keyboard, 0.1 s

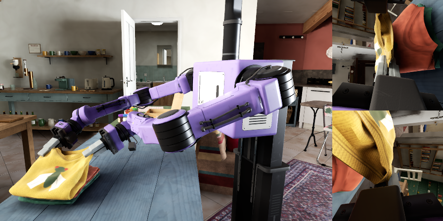R -422 295 724, -42 49 -77, -15 -87 -47, 8. L -270 295 721, -75 43 -50, 26 89 38, 7. Base. Camera 1197, 0 19 98, 100 0 0

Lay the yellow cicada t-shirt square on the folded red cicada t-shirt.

R> f4 w3 k1 x2 L> a1 f4 w3 k1 x2
